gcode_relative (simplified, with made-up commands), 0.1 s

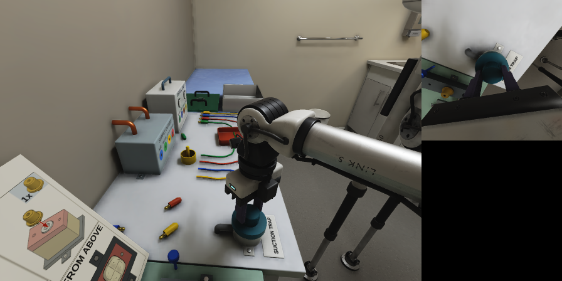R 656 -22 80, 0 0 -100, -94 -35 0, 42. Camera 805 233 438, -20 -83 -52, -97 24 -1

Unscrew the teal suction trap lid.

G91 G1 X0.8 Y0.6 Z0.1 A-0.1 B-0.1 C11.7 S28.0
